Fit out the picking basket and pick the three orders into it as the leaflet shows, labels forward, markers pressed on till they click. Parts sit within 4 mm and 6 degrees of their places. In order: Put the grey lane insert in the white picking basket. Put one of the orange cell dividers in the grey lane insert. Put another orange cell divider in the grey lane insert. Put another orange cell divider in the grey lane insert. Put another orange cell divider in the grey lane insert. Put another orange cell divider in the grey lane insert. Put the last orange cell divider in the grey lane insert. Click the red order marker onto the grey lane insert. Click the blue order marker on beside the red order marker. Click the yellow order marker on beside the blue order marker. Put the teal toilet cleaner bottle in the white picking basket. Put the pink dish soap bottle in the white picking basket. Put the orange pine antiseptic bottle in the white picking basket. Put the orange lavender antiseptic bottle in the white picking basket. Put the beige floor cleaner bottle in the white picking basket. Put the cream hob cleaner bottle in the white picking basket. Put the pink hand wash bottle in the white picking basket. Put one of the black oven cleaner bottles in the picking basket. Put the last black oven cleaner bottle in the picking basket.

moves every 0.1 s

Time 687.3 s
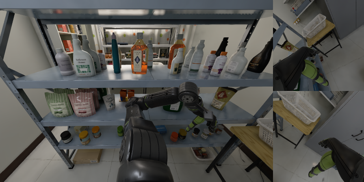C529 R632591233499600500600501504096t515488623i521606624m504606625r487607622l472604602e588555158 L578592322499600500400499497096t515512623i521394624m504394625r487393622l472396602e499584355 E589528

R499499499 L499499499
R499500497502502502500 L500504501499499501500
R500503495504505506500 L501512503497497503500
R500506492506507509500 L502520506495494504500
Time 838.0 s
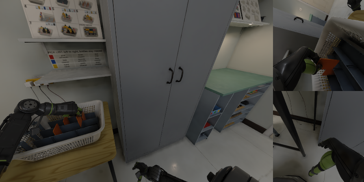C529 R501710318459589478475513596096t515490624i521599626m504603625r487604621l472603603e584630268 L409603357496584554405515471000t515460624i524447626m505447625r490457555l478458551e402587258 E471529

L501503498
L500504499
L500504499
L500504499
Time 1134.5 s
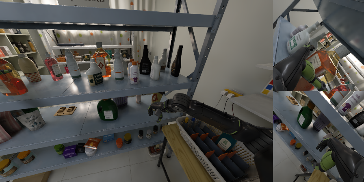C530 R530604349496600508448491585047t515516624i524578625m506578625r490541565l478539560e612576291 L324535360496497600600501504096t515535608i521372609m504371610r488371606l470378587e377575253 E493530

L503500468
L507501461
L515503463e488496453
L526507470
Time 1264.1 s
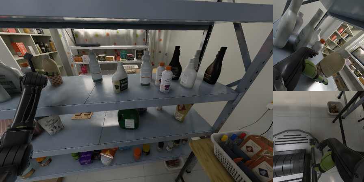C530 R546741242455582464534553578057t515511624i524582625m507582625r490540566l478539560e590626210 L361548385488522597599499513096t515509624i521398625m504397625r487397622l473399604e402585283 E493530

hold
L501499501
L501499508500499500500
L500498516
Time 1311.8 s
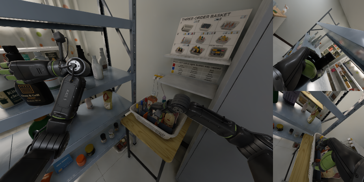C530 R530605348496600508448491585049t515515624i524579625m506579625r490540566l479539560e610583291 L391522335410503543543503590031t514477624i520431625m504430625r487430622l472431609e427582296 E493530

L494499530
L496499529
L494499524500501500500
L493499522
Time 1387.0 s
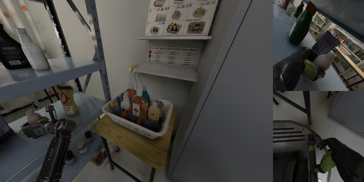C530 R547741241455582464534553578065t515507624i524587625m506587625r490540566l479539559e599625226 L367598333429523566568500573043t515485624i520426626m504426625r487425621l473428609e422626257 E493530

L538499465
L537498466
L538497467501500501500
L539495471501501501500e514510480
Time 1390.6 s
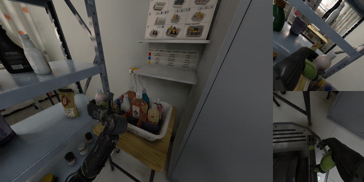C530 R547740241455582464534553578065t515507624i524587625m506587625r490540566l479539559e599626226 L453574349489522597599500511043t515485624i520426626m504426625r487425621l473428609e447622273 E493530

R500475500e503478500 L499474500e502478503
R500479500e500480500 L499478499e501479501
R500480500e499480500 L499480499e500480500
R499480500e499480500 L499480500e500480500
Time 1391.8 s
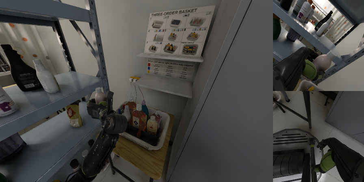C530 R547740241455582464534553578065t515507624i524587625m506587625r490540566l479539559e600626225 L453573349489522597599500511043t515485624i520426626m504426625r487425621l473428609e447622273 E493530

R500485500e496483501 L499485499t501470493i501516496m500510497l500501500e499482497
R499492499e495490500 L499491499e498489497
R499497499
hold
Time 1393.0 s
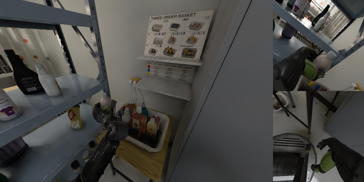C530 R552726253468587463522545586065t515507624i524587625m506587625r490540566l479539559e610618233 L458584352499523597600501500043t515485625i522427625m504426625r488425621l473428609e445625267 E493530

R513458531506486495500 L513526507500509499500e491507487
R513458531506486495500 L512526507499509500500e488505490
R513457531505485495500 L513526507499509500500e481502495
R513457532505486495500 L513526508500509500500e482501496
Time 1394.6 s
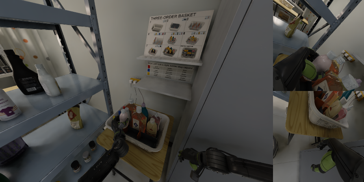C530 R574653308519598490455518588065t515507624i524587625m506587625r490540566l479539559e633568253 L479622364539525589591501460043t515485625i522427625m504426625r488425621l473428609e433629258 E493530

R482460529505495495500
R472464527504499496500
R465467524504502497500
R460470522503504497500e477531541
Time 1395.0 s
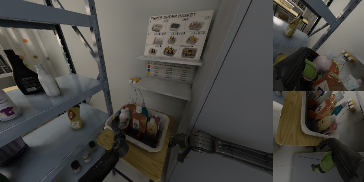C530 R562638320525597496456515588065t515507624i524587625m506587625r490540566l479539559e629577262 L479622364539525589591501460043t515485625i522427625m504426625r488425621l473428609e433629258 E493530

R458472521503505497500
R457473520503505497500
R456473519503505497500
R457473519503505497500
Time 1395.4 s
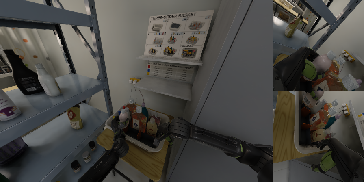C530 R543626330529596498463513592065t515507624i524587625m506587625r490540566l479539559e613589283 L479622364539525589592501460043t515485625i522427625m504426625r488425621l473428609e433629257 E493530

R458473519503505497500
R458473519503505497500
R457473519503505497500e450492537
R456472519504505497500e452476536
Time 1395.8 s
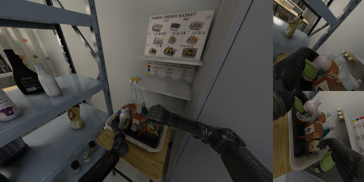C530 R525615339533595500471510595065t515507624i524587625m506587625r490540566l479539559e591589301 L479622364539525589591501460043t515485625i522427625m504426625r488425621l473428609e434629257 E493530

R457472519504505497500e455462533
R457472520503505498500e458457527
R457472520503505498500e458454521
R457472519503504498500e456452515
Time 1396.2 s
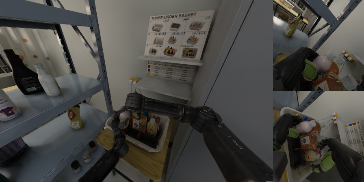C530 R506603348537593501479507597065t515507624i524587625m506587625r490540566l479539559e571571313 L479622363539525589592500460043t515485625i522427625m504426625r488425621l473428609e434629257 E493530

R458473519504504498500e454452509 Li498516496r501504500l501501500e498499503
R459473520504505498500e451455503
R459473519503505498500e449466497
R459471519504505498500e446475492 Ll499501500
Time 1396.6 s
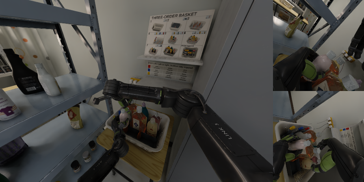C530 R488591357541591502487504599065t515507624i524587625m506587625r490540566l479539559e550551315 L479622363539525589591501460043t515485625i520427625m503427625r488426622l474429609e433629258 E493530

R461474518504504498500e445479488
R468479515503503498500e453482485
R477484511502502499500
R489491505
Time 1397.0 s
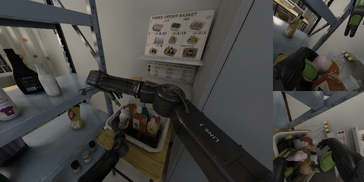C530 R475583363543590503492501600065t515507624i524587625m506587625r490540566l479539559e529544309 L479622363539525589591500460043t515485625i520427625m503427625r488426622l473429609e434629258 E493530

R498497500501500500500
hold
R502500499
Lr500504499l501501500
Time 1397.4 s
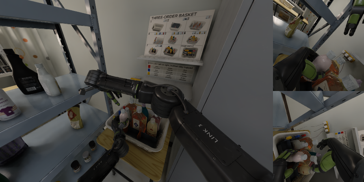C530 R475583364543590503492500600065t515507624i524587625m506587625r490540566l479539559e527544308 L479622363539525589591500460043t515485625i520427625m503427625r488426622l473429609e434629258 E493530

hold
R501499498 L502497498
R502499498
hold
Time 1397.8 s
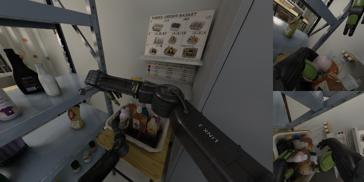C530 R475583364543590504492500600065t515507624i524587625m506587625r490540566l479539559e528544308 L480622363539525589591500460043t516485625i520427625m503427625r488426622l473430609e434629258 E493530

hold
hold
R503509497t500507500i500495500m500495500
R506521497500499500500 L501498498500500501500
R508528497500498500500i500495500m500495500 L500498499500500502500
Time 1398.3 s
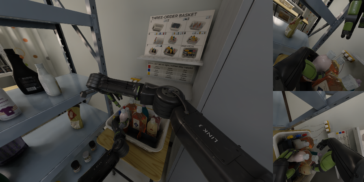C530 R476587363544590504491500600056t515512624i524583625m506583625r490540566l479539559e530546310 L480622363539525589591501460043t516485625i520427625m503427625r488426622l473430609e434629258 E493530

R509530497i500499500m500499500 L500498499500500502500
R507528497500499501500t500509500i499496500m500496499r500500498l500500499
R506524498t500503500i500498500m500498500r500500499l501500500 Lt501470493l500501500
R506521499t501509499i499494499m500494499r500500498l500500498
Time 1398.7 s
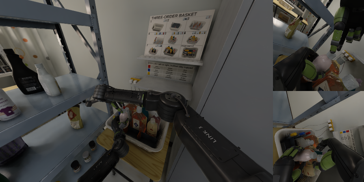C530 R479600362543590504490500599046t515519624i523579625m506580625r490540565l479539559e534553312 L479622363539526589591502460043t515485625i520427625m503427625r488426622l473430609e434629258 E493530

R505517499t500495500i500501500m500500501r500500501l500500501
R503509499i500501500m500501500l500500501
hold
hold
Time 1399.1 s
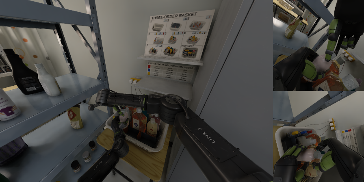C530 R480605363543590504490500599050t515514624i523579625m506580625r490540566l479539560e536556313 L479622363539526589591502460043t515485625i520427625m503427625r488426622l473430609e434629258 E493530

hold
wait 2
Rt500513500i500488500m500488500
hold
Rt500512500i500488500m500488500 Lt500470493i501516497
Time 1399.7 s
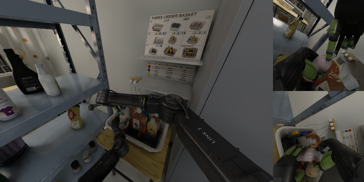C530 R480605363543590504490500599033t515523624i524570625m506571625r490540566l479539560e536556313 L479622363539526589591502460043t515485625i520427625m503427625r488426622l473430609e434629258 E493530

Rt500510500i500488500m500488500
Rt500509500i500495500m500495500
Rt500499500i500499500m500499500
Rt501507497i499496498m500498498r500500499l500500499
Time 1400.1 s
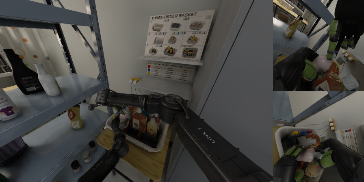C530 R480605363543590504490500599022t515528625i524565626m506565626r490540566l479539560e536556313 L479622363539526589591502460043t514485625i521427626m503427625r488426622l473430609e434629258 E493530

Rt501513495i499491497m500493496r500500497l501500497
Rt502519494i498489497m499491496
Rr500500497l501501497
Ri498489497m500491497r500500497l501500497
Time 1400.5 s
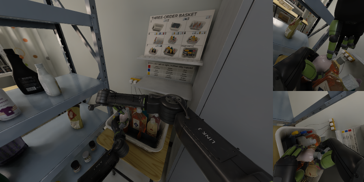C530 R480605363543590504490500599020t515529624i524564626m506563625r490540563l479539557e536556313 L479622363539526589591502460043t514485625i521427626m503427625r488426622l473430609e434629258 E493530

Rm500491497l500500498
Rr500500497l500500498
hold
Rt502518494r500501497l500501498
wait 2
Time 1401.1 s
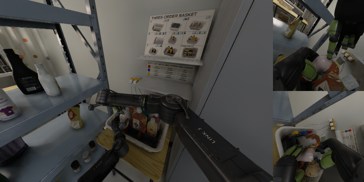C530 R480605363543590504490500599020t515529624i524564626m506563625r490541558l479540553e536556313 L479622363539526589591502459043t514485625i521427626m503427625r488426622l473430609e433629258 E493530

Rr499501498l500501498
hold
Lt502469493
Rr500502499l500501500
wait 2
Lt501484498i500508499m501505499r500502500
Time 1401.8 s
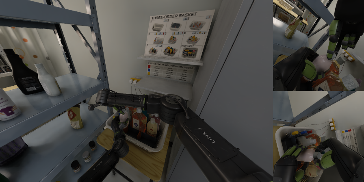C530 R480605363543590504490500599020t515529624i524564626m506563625r490543556l478542551e536556313 L479622363539526589591502459043t515485625i521427626m503427625r488426622l473430609e433629258 E493530

Lt499500500i500501500m500501500r500500501l500499500
Lt500502500i500498500m500498500r500498500l500498500
Lt500504500i500496500m500496500r500496499l500495500
Lt501508500i500488500m500489500r500490499l500485500
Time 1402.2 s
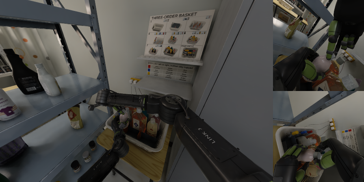C530 R480605363543590504490500599020t516529624i524564626m506563625r490543556l478542551e536556313 L479621363539525589591502459050t514489625i521424626m504424625r488423622l473426609e434629258 E493530

Lt501516499i500481500m500482500r500484500l500479499
Lt501511499i500485499r500486500
R501497499 Lt500504499l499492498
Lt500499500l499497499
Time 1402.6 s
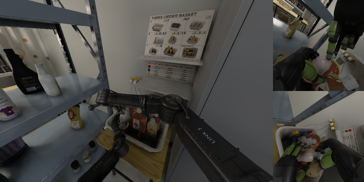C530 R480605363543590504490500599020t516529624i524564626m506563625r490543556l478542551e536556313 L479621363539526589591502460078t515501624i521407625m503407625r488407622l473407607e434629258 E493530

Ll499499500
L499498495l500499500
L496496488t500499500
R501497499500499500500 L493494481
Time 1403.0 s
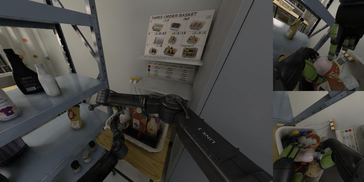C530 R480605363543590504489500599020t516529624i524564626m506563625r490543556l478542551e536556312 L478621360539526589591502460077t515500624i521407625m503407625r488407622l473405607e432629256 E493530

R500497499500498500500 L491492476
R500497499500496500500e502496500 L489492475e484501485
R500497499501494500500t500518494 L488493475501500501500e482500485
R500496500501492500500 L486495475502501502500e480500482
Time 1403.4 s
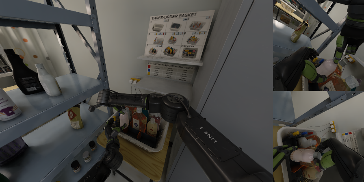C530 R480605363542590508482500598020t515529624i524564626m506563625r490543556l478542551e538555313 L473618349538526589591503459077t515499624i521407625m503407625r488407622l473405607e426630249 E493530

R499496501500490500500 L483498475503501504500e476498479
R499495501500488500500 L480499477504502505500
R499495501500486500500 L480502480504502505500
R498494502500484500500 L481503483504502506500
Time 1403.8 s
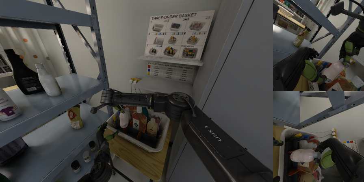C530 R479604364541590516463500593019t515529624i524564626m506563625r490543556l478542551e542555314 L464619340539524589590512457077t515499624i521407625m503407625r488407622l473405607e415629239 E493530

R498493502500483500500 L486502487504502505500
R498494501500482500500 L491502492503501503500
R498495501500482501500 L497500496
R498495501500482501500
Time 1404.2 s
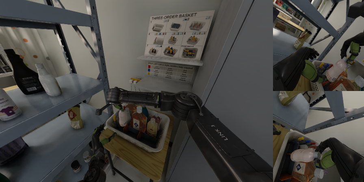C530 R477602366534590526440500580019t515529624i524564626m506563625r490543556l478542551e549554315 L460620337539522589588517457077t515499624i521407625m503407625r488407622l473405607e409627234 E493530

R498495501500482500500
R497495500500482500500e511499501
R496495500500483500500e511497500
R496495500500483500500
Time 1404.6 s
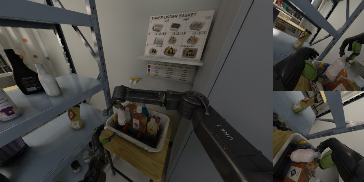C530 R475601367527590534420500560019t515529624i524564626m506563625r490543556l478542551e555554316 L460620337539522589588517457077t515499624i521407625m503407625r488407622l473405607e409627234 E493530

R495496499500482500500
R495496499500482501500
R496496499500482501500
R495495499500482500500
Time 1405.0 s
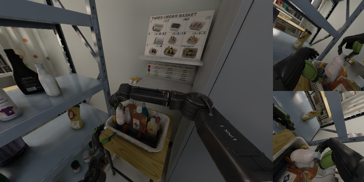C530 R472600367516590540407500536019t515529624i524564626m506563625r490543556l478542551e559555316 L460619337539522589588517457077t515499624i521407625m503407625r488407622l473405607e409627234 E493530

R495495499500483500500
R495497500499483500500
R495498500499482500500
R496500501500483500500
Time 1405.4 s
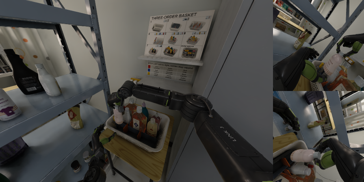C530 R469599368505590542401501510019t515530624i524564626m506563625r490543556l478542551e559558316 L460619337539522589588517457077t515499624i521407625m503407625r488407622l473405607e409627234 E493530

R498502504501484500500
R501507507500486500500
R502509509500488500500
R503511509500490500500
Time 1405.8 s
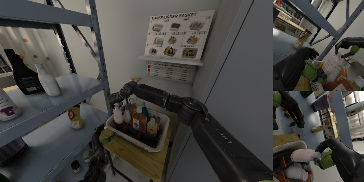C530 R468603372496590542401501490019t515530624i524564626m506563625r490543556l478542551e557563316 L460619337539522589588517457077t515499624i521407625m503407625r488407622l473405607e409627234 E493530

R504511509500492500500t501517495m500491496
R506511509500495500500
R506510509501497500500
R505508507
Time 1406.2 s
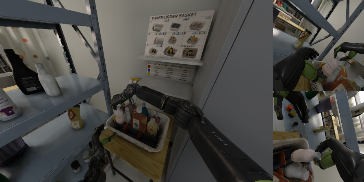C530 R470609376493590542402501483020t515529624i524564626m506563625r490543556l478542551e555567315 L460619337539522589588517457077t515499624i521407625m503407625r488407622l473405607e409627234 E493530

R504505504
R502502502
hold
hold
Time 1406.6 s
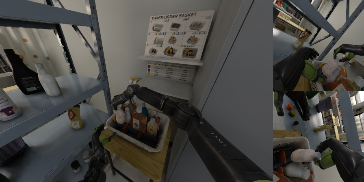C530 R470611378493590542402501483020t515529624i524564626m506563625r490543556l478542551e554568315 L460619337539522589588517457077t515499624i521407625m503407625r488407622l473405607e409627234 E493530

hold
hold
hold
hold
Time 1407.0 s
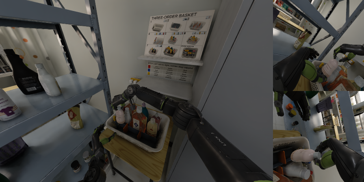C530 R470611378493590542401501483020t515529624i524564626m506563625r490543556l478542551e554568315 L460619337539522589588517457077t515499624i521407625m503407625r488407622l473405607e409627234 E493530

hold
hold
hold
hold
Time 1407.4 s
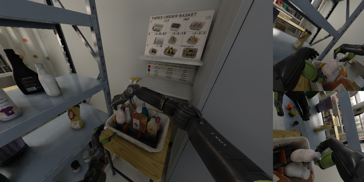C530 R470611378493590542401501483020t515529624i524564626m506563625r490543556l478542551e554568315 L460619337539522589588517457077t515499624i521407625m503407625r488407622l473405607e409627234 E493530

R502500498
R501502497
R501505497
R501508497e500501500
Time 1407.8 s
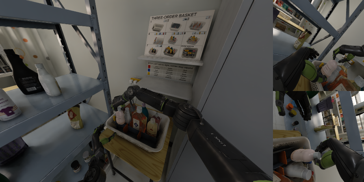C530 R470613377493590542401500483020t515529624i524564626m506563625r490543556l478542551e554569315 L460619337539522589588517457077t515499624i521407625m503407625r488407622l473405607e409627234 E493530

R501513497t502518494
R501516498
R501520498
R501522498499499500500
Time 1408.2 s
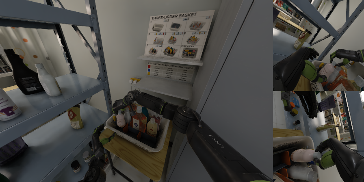C530 R470622377493590542402501483020t515529624i524564626m506563625r490543556l478542551e554573314 L460619337539522589588517457077t515499624i521407625m503407625r488407622l473405607e409627234 E493530

R501524498
R501524498
R501521499
R500518499499500501500
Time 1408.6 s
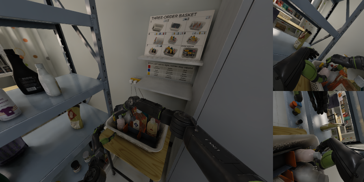C530 R470633377493591541402500482020t515529624i524564626m506563625r490543556l478542551e552579313 L460619337539522589588517457077t515499624i521407625m503407625r488407622l473405607e409627234 E493530

R501514500
R501510499
R501507499
R501504499
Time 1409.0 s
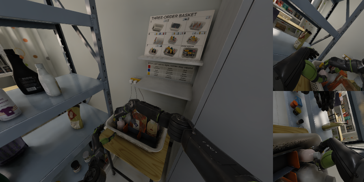C530 R470638377492591540402500482020t515529624i524564626m506563625r490543556l478542551e549582312 L460619337539522589588517457077t515499624i521407625m503407625r488407622l473405607e409627234 E493530

hold
hold
hold
hold
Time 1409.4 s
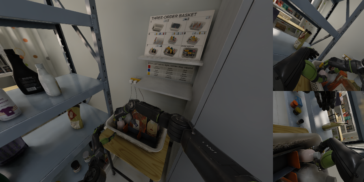C530 R470638377492591540402500482020t515529624i524564626m506563625r490543556l478542551e549583312 L460619337539522589588517457077t515499624i521407625m503407625r488407622l473405607e409627234 E493530

hold
hold
R501499499
hold
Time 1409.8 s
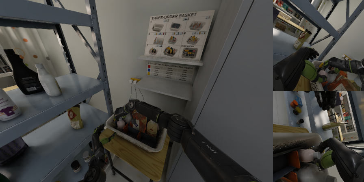C530 R470639377492591540402500482020t515529624i524564626m506563625r490543556l478542551e549583312 L460619337539522589588517457077t515499624i521407625m503407625r488407622l473405607e409627234 E493530

R501501498
R501501499500500500500
R501502499
R501501498
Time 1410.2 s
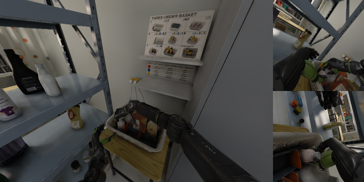C530 R470640377492591540402500482020t515529624i524564626m506563625r490543556l478542551e548583311 L460619337539522589588517457077t515499624i521407625m503407625r488407622l473405607e409627234 E493530

R501501498
R501501499
hold
hold
